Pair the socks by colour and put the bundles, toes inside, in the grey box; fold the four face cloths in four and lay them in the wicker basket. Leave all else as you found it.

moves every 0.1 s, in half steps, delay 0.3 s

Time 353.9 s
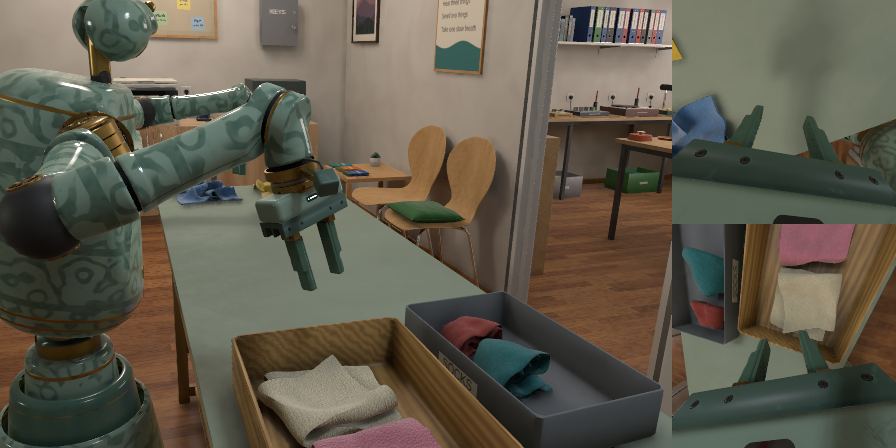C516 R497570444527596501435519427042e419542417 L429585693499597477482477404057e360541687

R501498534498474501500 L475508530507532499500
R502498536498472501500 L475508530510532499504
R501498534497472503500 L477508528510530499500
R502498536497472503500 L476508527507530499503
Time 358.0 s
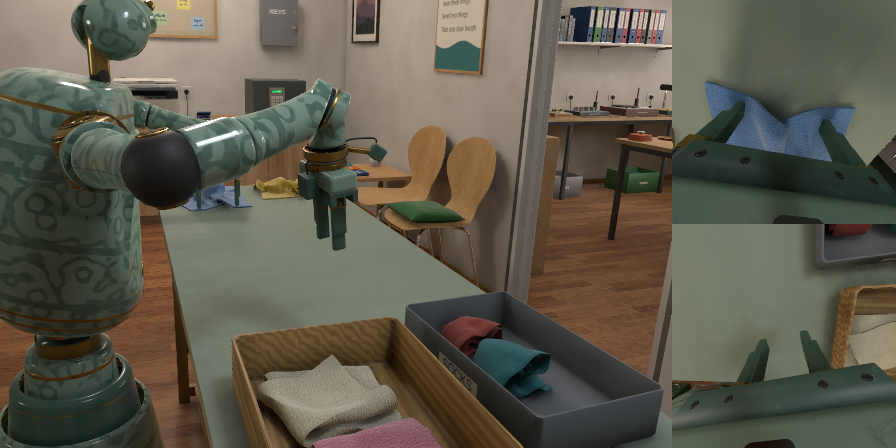C516 R499573492506599510552505415045e450530431 L414613699500600501406500465104e345539684

R497504518498480501500 L532504437
R499504517498480501500e513490512 L532504437499502498500
R500504518498480501500 L532504437
R497504518499480498500 L531504435
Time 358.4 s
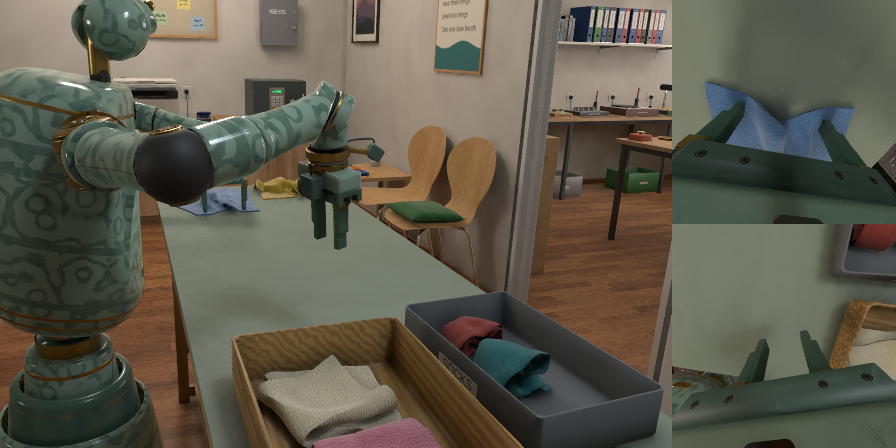C516 R499574496503599510565505424045e453530434 L421613686500600501406500465104e351543685

R497504518499480498500 L531504435
R499504517500480500500 L533504434497502500500
R499504517498480501500 L532504437
R497504518497480500500 L531504435e547518499
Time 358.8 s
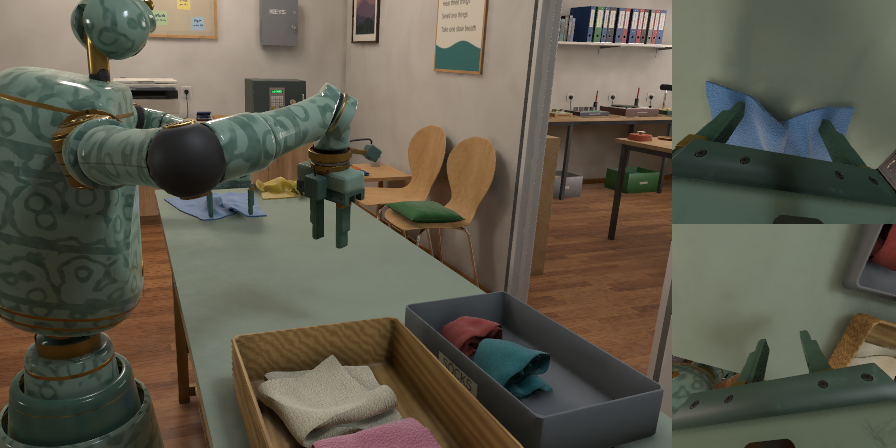C516 R498575500502600509576504435045e455529437 L427612673500600501406500466104e358548686

R497504518499480498500 L530504437
R499506517500480500500 L531504435
R499506517498480501500 L530504434499502498500
R497504518498480501500 L528504435
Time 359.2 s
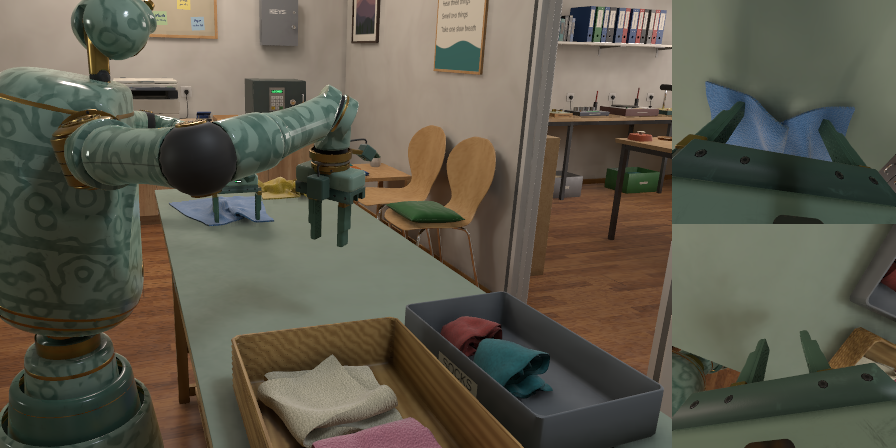C516 R498576504500600507585504448045e458529439 L434612660500600501406500467104e368552685

R497504518499480498500 L528504435
R498504515499480498500 L528504435
R496504517498480501500 L528504435
R497504518498480501500 L528504435500502500500
